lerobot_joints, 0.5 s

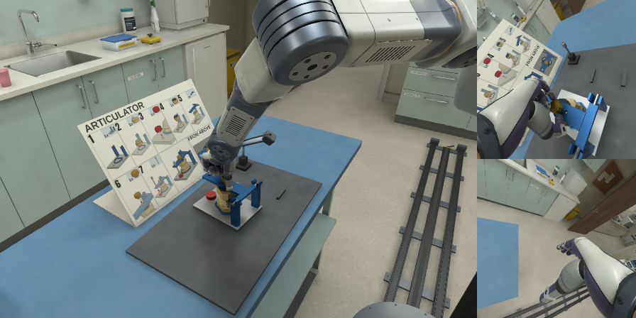R joints 106 15 -74 86 -111 99 -114, 582 2 538, 0 0 -100, 100 0 0, 96, tips 15 -12 123, 21 106 124, 4 106 125, -13 107 122, -28 104 102. L joints 43 100 -93 100 -41 6 125, 351 556 102, 0 0 -100, -99 12 0, 20, tips 17 -23 107, 17 -71 108, 6 -44 74, -10 -40 66, -21 -39 60. Torso joints 874. Base. Camera -317 792 630, 78 -32 -54, -38 -92 0
{"right_j1.pos": 106.3, "right_j2.pos": 15.3, "right_j3.pos": -73.6, "right_j4.pos": 86.2, "right_j5.pos": -110.9, "right_j6.pos": 98.7, "right_j7.pos": -113.7, "right_grip.pos": 100, "right_thumb_x.pos": 14.9, "right_thumb_y.pos": -12.0, "right_thumb_z.pos": 123.1, "right_index_x.pos": 21.1, "right_index_y.pos": 105.6, "right_index_z.pos": 124.2, "right_middle_x.pos": 3.9, "right_middle_y.pos": 106.3, "right_middle_z.pos": 125.3, "right_ring_x.pos": -12.5, "right_ring_y.pos": 106.7, "right_ring_z.pos": 121.6, "right_little_x.pos": -28.1, "right_little_y.pos": 104.4, "right_little_z.pos": 102.2, "left_j1.pos": 43.1, "left_j2.pos": 99.8, "left_j3.pos": -92.8, "left_j4.pos": 99.7, "left_j5.pos": -40.6, "left_j6.pos": 5.8, "left_j7.pos": 124.7, "left_grip.pos": 21, "left_thumb_x.pos": 16.7, "left_thumb_y.pos": -22.7, "left_thumb_z.pos": 106.5, "left_index_x.pos": 16.9, "left_index_y.pos": -71.4, "left_index_z.pos": 107.8, "left_middle_x.pos": 6.3, "left_middle_y.pos": -43.6, "left_middle_z.pos": 74.2, "left_ring_x.pos": -9.7, "left_ring_y.pos": -40.3, "left_ring_z.pos": 65.7, "left_little_x.pos": -21.0, "left_little_y.pos": -38.8, "left_little_z.pos": 59.7, "t1.pos": 873.5, "forward.pos": 0.0, "left.pos": 0.0, "turn_left.pos": 0.0}

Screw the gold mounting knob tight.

{"right_j1.pos": 106.0, "right_j2.pos": 15.5, "right_j3.pos": -73.7, "right_j4.pos": 86.6, "right_j5.pos": -111.0, "right_j6.pos": 98.6, "right_j7.pos": -113.4, "right_grip.pos": 100, "right_thumb_x.pos": 14.9, "right_thumb_y.pos": -12.0, "right_thumb_z.pos": 123.1, "right_index_x.pos": 21.1, "right_index_y.pos": 105.6, "right_index_z.pos": 124.3, "right_middle_x.pos": 3.9, "right_middle_y.pos": 106.3, "right_middle_z.pos": 125.3, "right_ring_x.pos": -12.6, "right_ring_y.pos": 106.7, "right_ring_z.pos": 121.6, "right_little_x.pos": -28.1, "right_little_y.pos": 104.4, "right_little_z.pos": 102.2, "left_j1.pos": 10.9, "left_j2.pos": 100.9, "left_j3.pos": -67.0, "left_j4.pos": 102.4, "left_j5.pos": -44.5, "left_j6.pos": -4.5, "left_j7.pos": 139.8, "left_grip.pos": 21, "left_thumb_x.pos": 16.9, "left_thumb_y.pos": -22.4, "left_thumb_z.pos": 106.7, "left_index_x.pos": 16.6, "left_index_y.pos": -71.6, "left_index_z.pos": 107.0, "left_middle_x.pos": 6.3, "left_middle_y.pos": -43.6, "left_middle_z.pos": 74.3, "left_ring_x.pos": -9.7, "left_ring_y.pos": -40.4, "left_ring_z.pos": 65.9, "left_little_x.pos": -20.7, "left_little_y.pos": -38.7, "left_little_z.pos": 59.6, "t1.pos": 876.6, "forward.pos": 0.0, "left.pos": 0.0, "turn_left.pos": 0.0}
